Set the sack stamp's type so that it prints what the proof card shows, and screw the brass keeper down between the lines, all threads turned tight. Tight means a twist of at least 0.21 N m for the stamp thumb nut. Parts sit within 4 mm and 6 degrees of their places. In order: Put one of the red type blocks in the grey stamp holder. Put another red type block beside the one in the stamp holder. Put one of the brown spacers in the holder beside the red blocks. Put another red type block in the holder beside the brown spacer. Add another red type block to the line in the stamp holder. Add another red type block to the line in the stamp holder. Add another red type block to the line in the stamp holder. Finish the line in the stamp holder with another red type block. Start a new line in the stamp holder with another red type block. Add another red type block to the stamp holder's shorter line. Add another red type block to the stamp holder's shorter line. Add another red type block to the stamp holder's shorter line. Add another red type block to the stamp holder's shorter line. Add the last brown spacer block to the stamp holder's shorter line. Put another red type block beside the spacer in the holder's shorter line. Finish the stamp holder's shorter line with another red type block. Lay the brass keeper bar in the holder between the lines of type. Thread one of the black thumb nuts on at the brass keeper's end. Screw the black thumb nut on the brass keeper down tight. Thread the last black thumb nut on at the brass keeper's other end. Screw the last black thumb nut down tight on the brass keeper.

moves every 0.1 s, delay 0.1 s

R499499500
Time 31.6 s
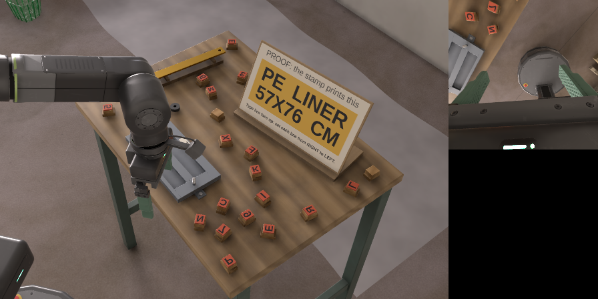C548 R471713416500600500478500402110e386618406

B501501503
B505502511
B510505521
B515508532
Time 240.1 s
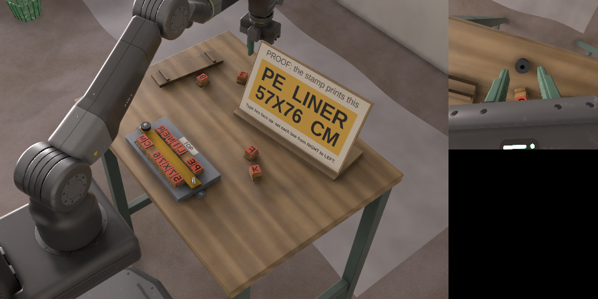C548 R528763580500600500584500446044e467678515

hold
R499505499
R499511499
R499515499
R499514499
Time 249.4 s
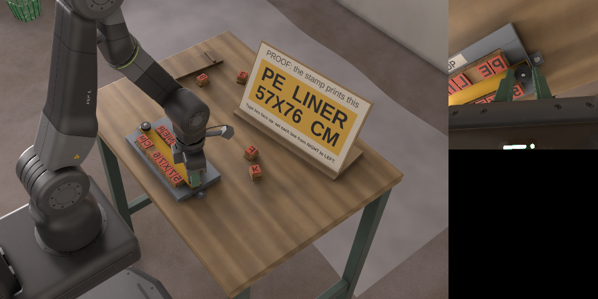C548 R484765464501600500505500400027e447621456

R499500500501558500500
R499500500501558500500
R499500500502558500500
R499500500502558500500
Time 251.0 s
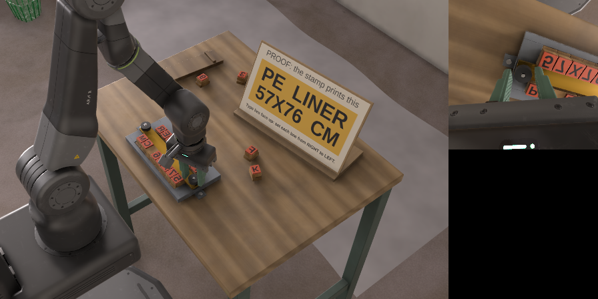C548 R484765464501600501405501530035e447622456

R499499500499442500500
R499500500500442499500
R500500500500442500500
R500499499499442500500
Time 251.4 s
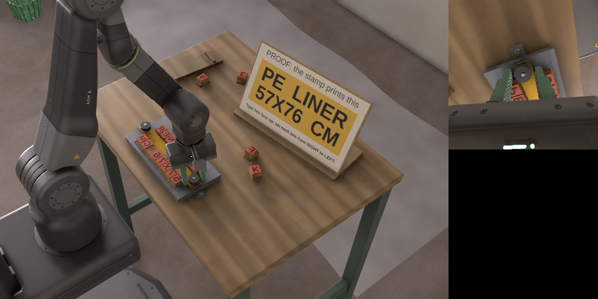C548 R484765464501600501417501445035e447621456

R499499499500442500500
R499500500500442500500
R500500500500442499500
R500500500499441499500
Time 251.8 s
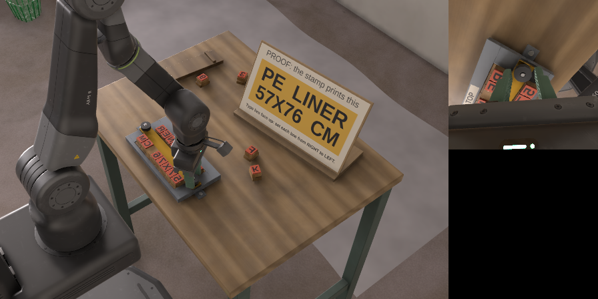C548 R484765464501600501491501400035e447621456

R499499499499441500500
R499499500499442500500
R500500500500442500500
R500500500500442500500
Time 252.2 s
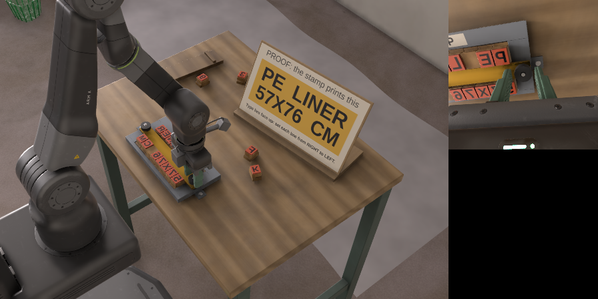C548 R484765464501600500572500431035e447621456

R500500500500442500500
R499500500499442499500
R499499499499442499500
R500499499500442500500
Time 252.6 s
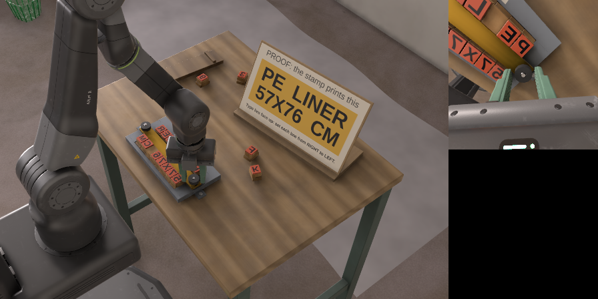C548 R484765464501600500599499513035e447621456

R500500500500442500500
R500500500499442500500
R499499500499442499500
R499499500500441499500
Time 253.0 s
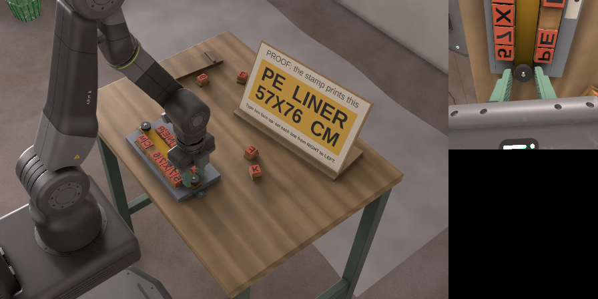C548 R484765464501600500552500585035e447621456

R500500499500441500500
R500500499500442500500
R500500500500446500483
R499499500499467500500
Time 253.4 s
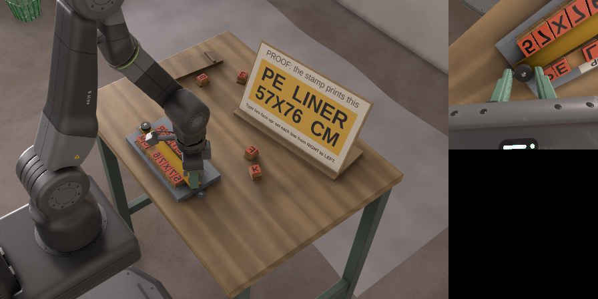C548 R484765464501600501468500595035e447621456

R499499500500489500500
hold
R500500500
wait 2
R500500500500500500490
hold
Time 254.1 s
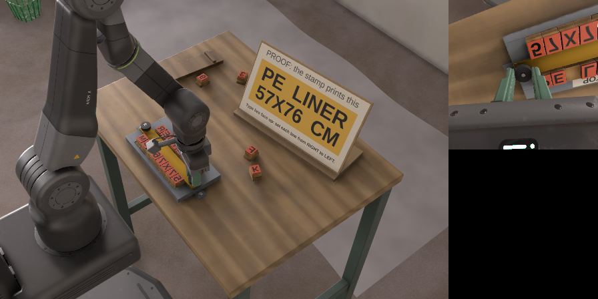C548 R484765464501600500458500591026e447621456

hold
R500500500500525500500
R500500500501550500500
R500500500501557500500
R500500500500558500500
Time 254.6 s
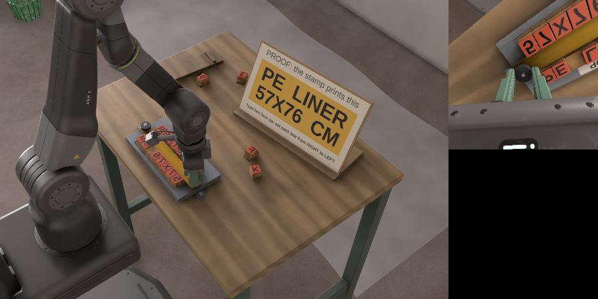C548 R484765464500600500506500600026e447621456

R500500499500559500500
R500500499501558500500
R500500499500558500500
R500500499500558500500
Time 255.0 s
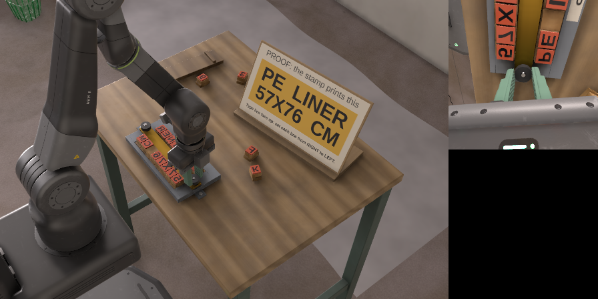C548 R484765464500600501581499558026e447621456

R499500499500558500500
R499500499500559500500
R499500499500558500500
R499500499501558500500
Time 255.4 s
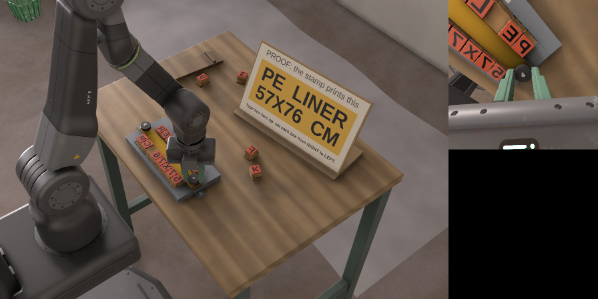C548 R484765464501600500596499472026e447621456

R499500499501558500500
R499500499501558501500
R499500499501559501500
R499500499501559501500
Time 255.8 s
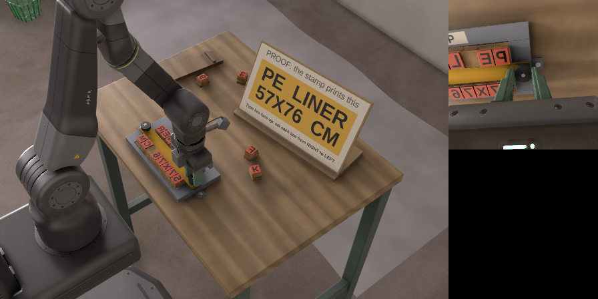C548 R484765464501600500539500408026e447621456

R499500500501558501500
R499500500501558500500
R499500500501558500500
R499500500501558500500
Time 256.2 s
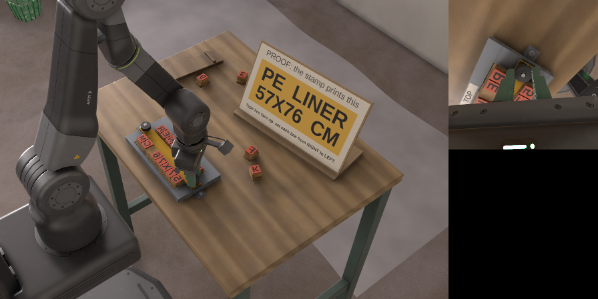C548 R484765464501600500453500412026e447621456

R499500500501559500500
R499500500501559500500
R499500500501558500500
R499500500500558500500
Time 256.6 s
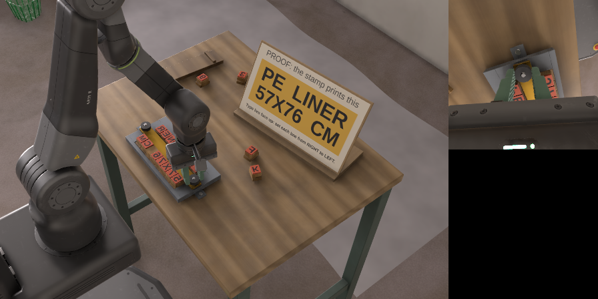C548 R484765464501600501402501482026e447621456

R499500500500558500500
R499500500501554500510
R500500500501534500500
hold
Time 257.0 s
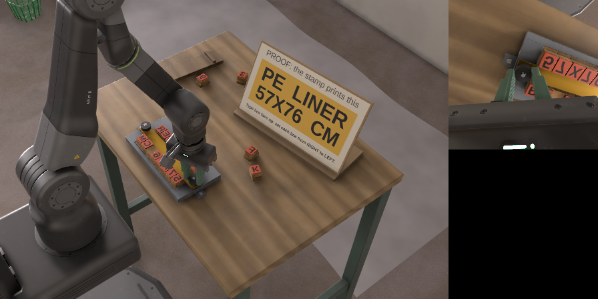C548 R484765464501600500420501560026e447621456

hold
R499500500500496500500
R499500500500475500500
R499500499500453500500
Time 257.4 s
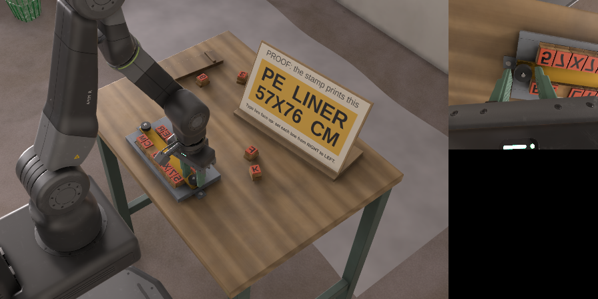C548 R484765464501600501418501557036e447622457

R500499499499444500500
R500499500499442499500
R500500500500441500500
R499500500500442500500
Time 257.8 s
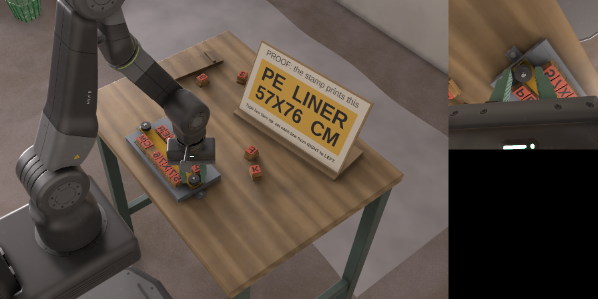C548 R484765464501600500403501475036e447622457

R499500500500442500500
R499499500499442500500
R500499499499442500500
R500500500500442500500
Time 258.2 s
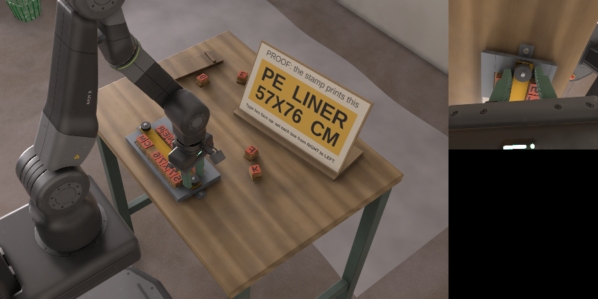C548 R484765464501600500459500409036e447622457

R500500500500442500500
R500500500500441499500
R499500499500441499500
R499499499499442500500
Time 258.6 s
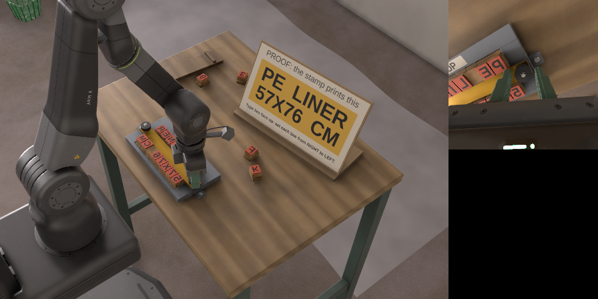C548 R484765464501600501546500411036e447622456

R500499500499442500500
R500500500500442500500
R499500500500442500500
R499500500499442499500
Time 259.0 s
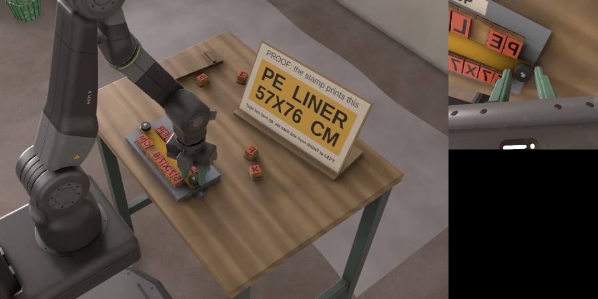C548 R484765464500600501598500480036e447622457

R500500500499442499500
R500499499500442500500
R500499499500442500500
R499500500500442499500
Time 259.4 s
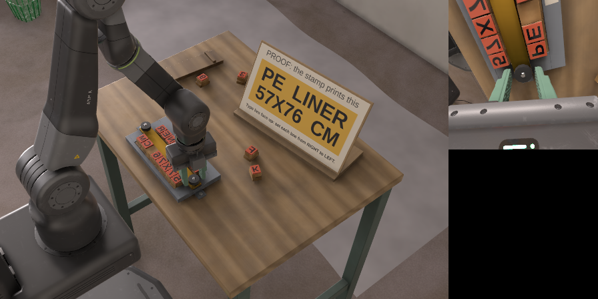C548 R484765464500600500577499564036e447622456

R499500500499442499500
R500499499499442500500
R500499500500441500500
R500500500500446500482
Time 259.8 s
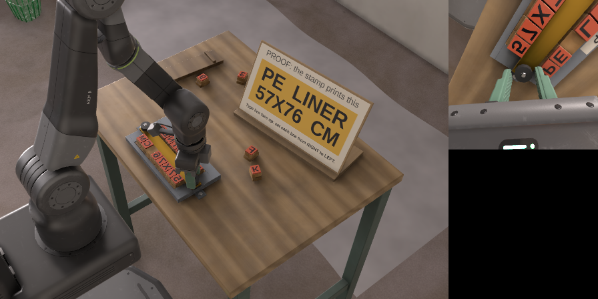C548 R484765464501600500498500600036e447621456

R499500499500467500500
R499500500500488500500
hold
hold
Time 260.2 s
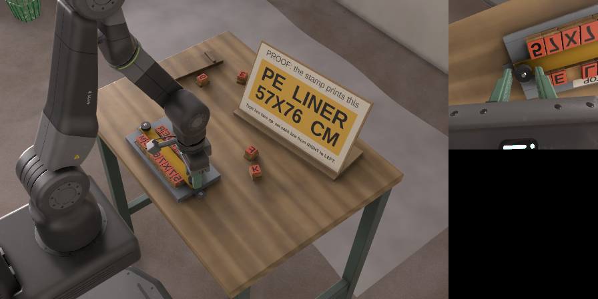C548 R484765464501600500458500591036e447622457

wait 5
R499499500
hold
hold
R499499500500524500500
R499499500500547500500
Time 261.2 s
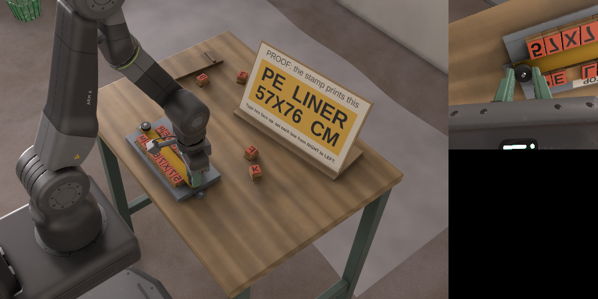C548 R484765464501600500463500593026e447622457

R499499500500553500500
R499499499501553500500
R499499499501554500500
R499499499500554500500
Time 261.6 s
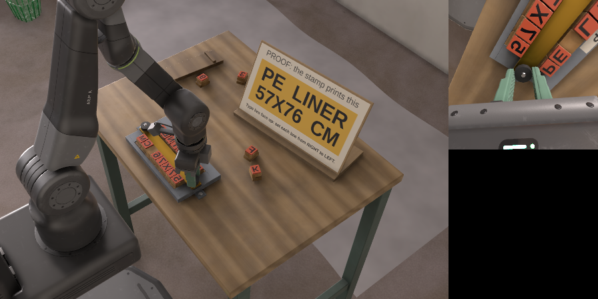C548 R484765464501600500542499591026e447622457

R499499499500554501500
R499499499501554501500
R499499499501554500500
R499499499500555500500
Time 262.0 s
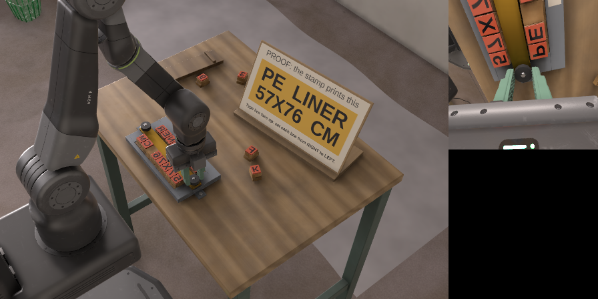C548 R484765464501600500592499540026e447622457

R499499499500555500500
R499499499500554500500
R498499499501554500500
R498499499501554500500
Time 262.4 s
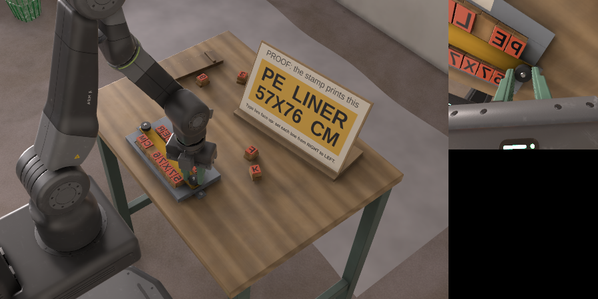C548 R484765464501600500586499449026e447622457

R498499499500554501500
R498499499500554501500
R498499499501554501500
R498499499501554501500
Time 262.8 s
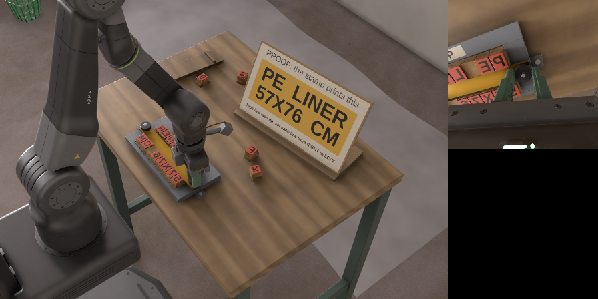C548 R484765464501600500521500402026e447622457

R498499500501554501500
R499499500501554500500
R499499500501554500500
R499499500501554500500
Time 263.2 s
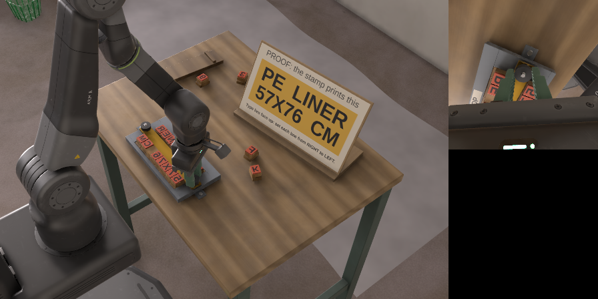C548 R484765464501600500442501419026e447622457

R499499500501555500500
R499499500501554500500
R499499500501554500500
R499499500501554500500
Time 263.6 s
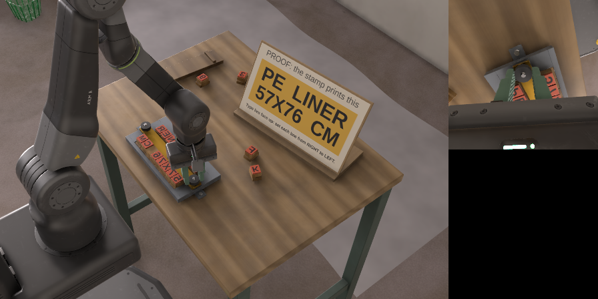C548 R484765464501600500401501488026e447622457

R499499500501554500500
R499499500501551500510
R499499500500531500509
R499499499500511500500
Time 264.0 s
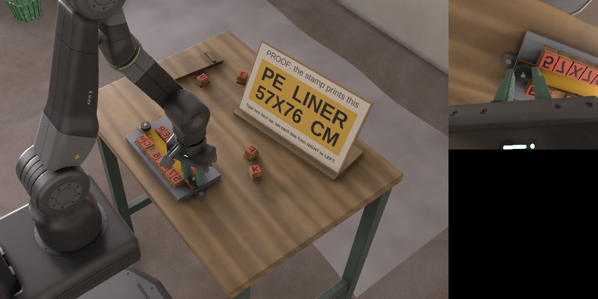C548 R484765464501600501420500560026e447622457

hold
R499499500500496500500
R499500500500474500500
R500500500500452499500
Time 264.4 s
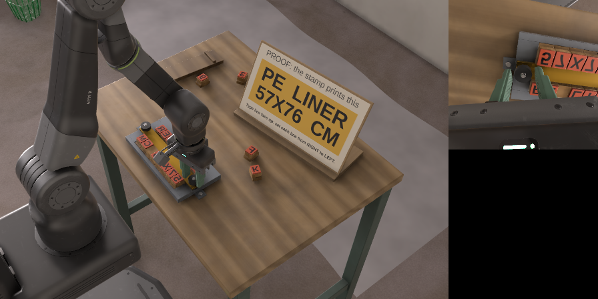C548 R484765464501600500418500557035e447622457

R500500500500444499500
R499499500499442500500
R499499500499442500500
R500499500500442500500
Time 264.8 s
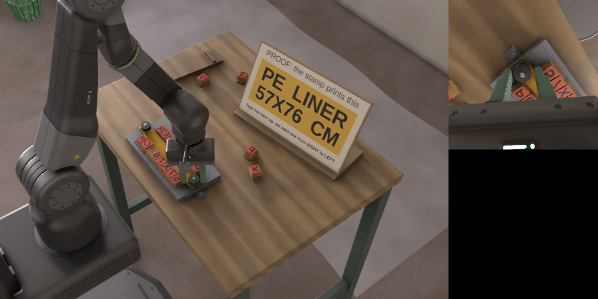C548 R484765464501600500403501475035e447622457

R500500500500442500500
R500500499499442500500
R499500499499442500500
R499499500500442500500
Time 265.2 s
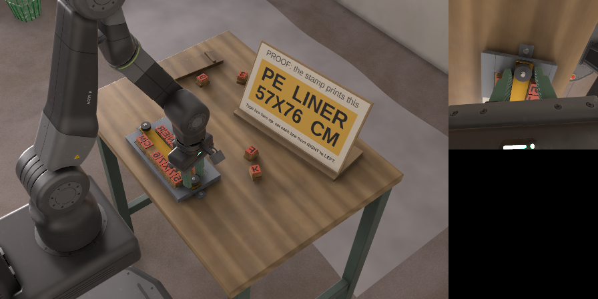C548 R484765464501600500458500409035e447622457

R500499500500441500500
R500500500500441499500
R499500500500442499500
R499499499499442500500
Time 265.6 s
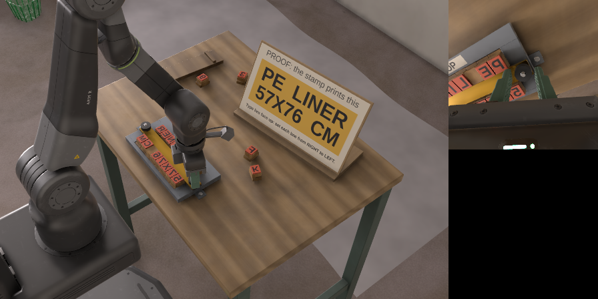C548 R484765464501600501545500411035e447622457

R500499499499442500500
R500500500500442500500
R499500500500442500500
R499500500499442499500
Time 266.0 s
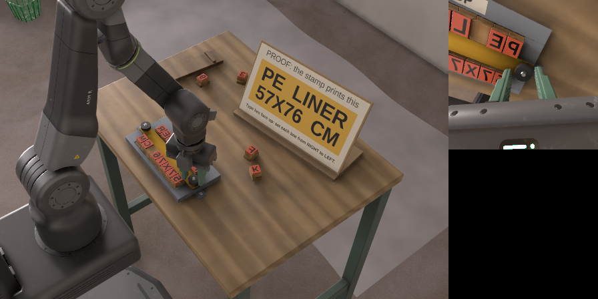C548 R484765464500600501598500479035e447622457

R500499500499442499500
R500499499500442500500
R500499499500442500500
R500500500500442499500
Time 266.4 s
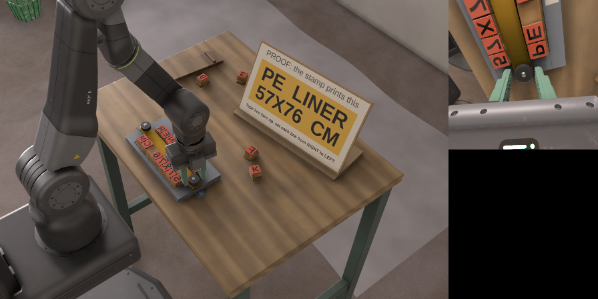C548 R484765464500600500577499563035e447621456

R499500500500442499500
R499500500499442500500
R500499500499441500500
R500499500500445500483
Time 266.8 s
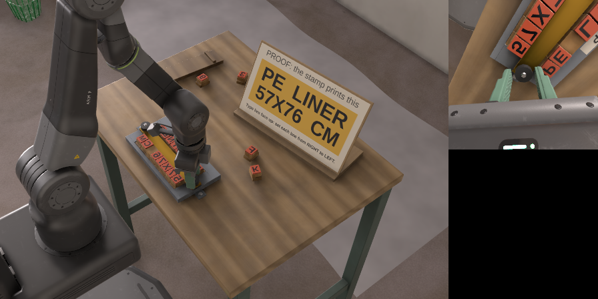C548 R484765464501600500499500600035e447622457

R499500499500467500500
R499500499500489500500
hold
hold
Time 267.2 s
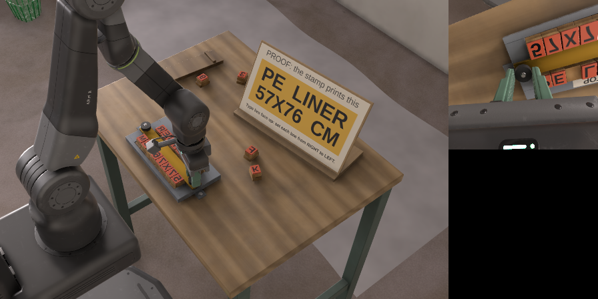C548 R484765464501600500459500591027e447621457

hold
R500500500500525500500
R500500500500550500500
R500500500501558500500
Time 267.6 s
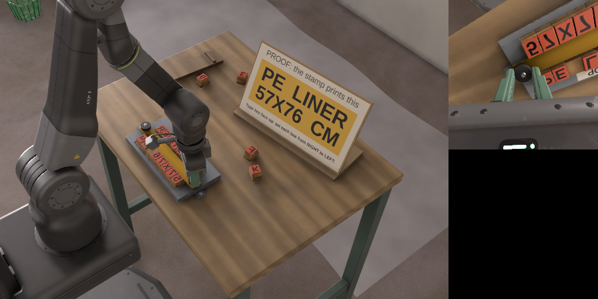C548 R484765464501600500495500600027e447622457

R500500500501558500500
R500500499501558500500
R499500499501558500500
R499500499500559500500
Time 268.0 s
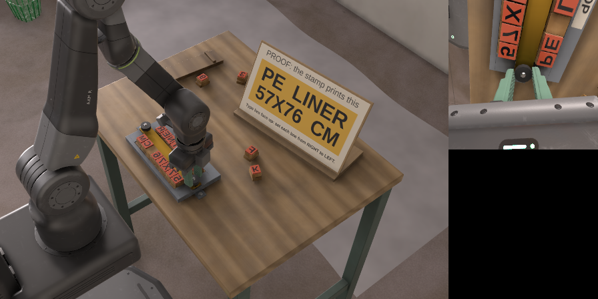C548 R484765464500600500574500567027e447622457

R499500499500559500500
R499500499500558500500
R499500499500558500500
R499500499501559500500
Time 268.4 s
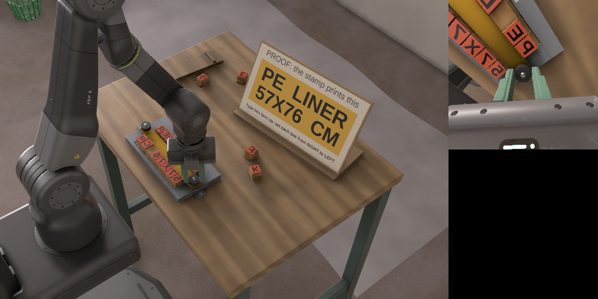C548 R484765465501600500599499484027e447622457

R498500499501559500500
R498500499500558500500
R498500499500558501500
R498500499501559501500
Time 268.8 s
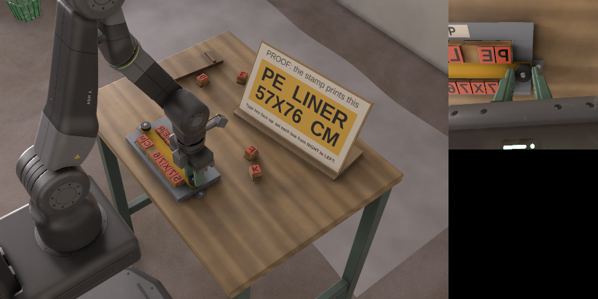C548 R484765464501600500549500413027e447622457

R498500499501559501500
R498500499501559501500
R498500499501558501500
R498500500501558500500
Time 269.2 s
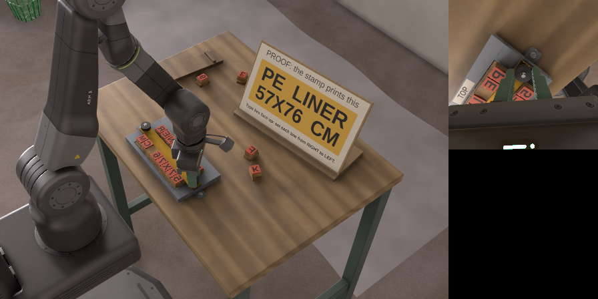C548 R484765464501600500463500407027e447622457

R498500500501559500500
R498500500502559500500
R498500500502559500500
R498500500501558500500
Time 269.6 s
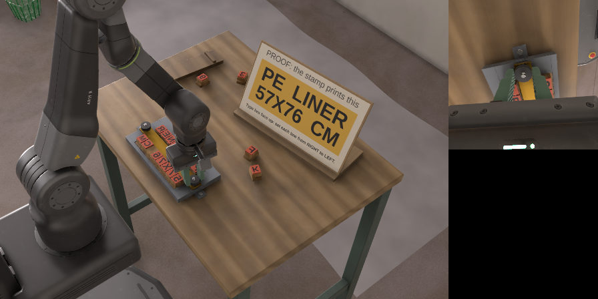C548 R484765464501600500404501472027e447622457

R498500500501558500500
R499500500501559500500
R499500500500555500510
R499500500500534500508
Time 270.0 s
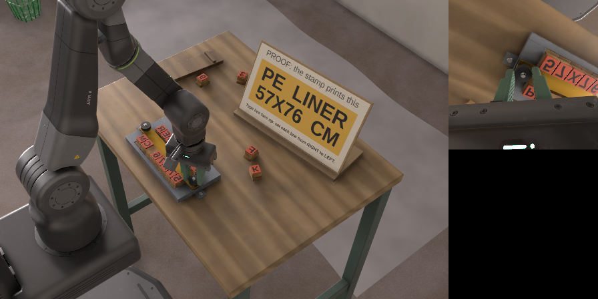C548 R484765464501600500416501555027e447622457

R499500500500512500500
hold
R500499500500496500500
R500499500500477500500
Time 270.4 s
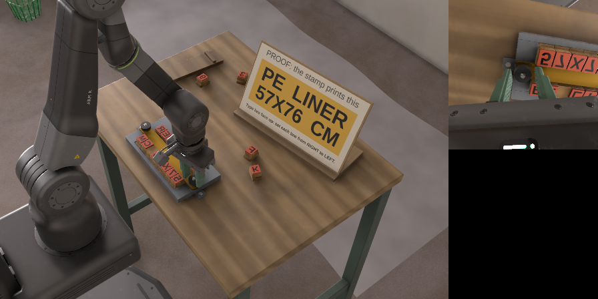C548 R484765464501600500421501561035e447622457

R500499500500456500500
R499500500500447500500
R499500500500446500500
R499500500500446500500
